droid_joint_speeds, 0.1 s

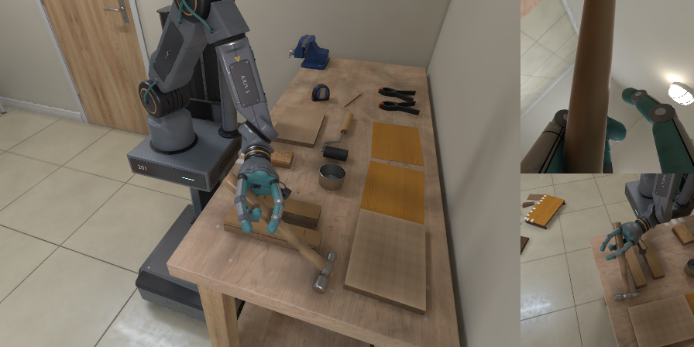R joints -67 33 124 -146 75 127, 448 449 1048, 93 31 -21, 12 29 95, 21, tips 0 12 120, 27 13 154, -14 -1 151. Torso joints 506. Camera 823 595 1502, -73 -26 -63, -34 94 0

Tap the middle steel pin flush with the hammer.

[-0.01, 0.04, -0.04, 0.00, -0.22, -0.28, 0.83, 0.000, 0.000, 0.000, 0.000, 0.000, 0.000, 0.000, 0.000, 0.000, 0.000]
